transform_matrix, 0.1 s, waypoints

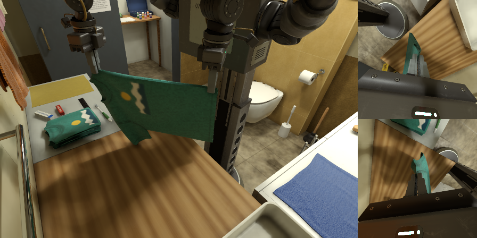R 553 -138 1231, 1 1 -100, -88 -47 -2, 4. L 374 206 1229, 1 1 -100, 89 47 1, 4. Base. Camera 799 502 1513, -56 -56 -62, -71 70 0
right matrix: 0.467 -0.884 0.013 0.553 -0.884 -0.467 0.007 -0.138 0.000 -0.015 -1.000 1.231; gripper: 0.004
left matrix: -0.465 0.885 0.010 0.374 0.885 0.465 0.011 0.206 0.005 0.014 -1.000 1.229; gripper: 0.004
base: 0.000 0.000 0.000

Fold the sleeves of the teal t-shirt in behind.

right matrix: 0.458 -0.889 -0.001 0.587 -0.889 -0.458 -0.001 -0.121 0.000 0.001 -1.000 1.220; gripper: 0.006
left matrix: -0.461 0.887 0.000 0.407 0.887 0.461 0.002 0.223 0.001 0.001 -1.000 1.219; gripper: 0.006
base: 0.000 0.000 0.001
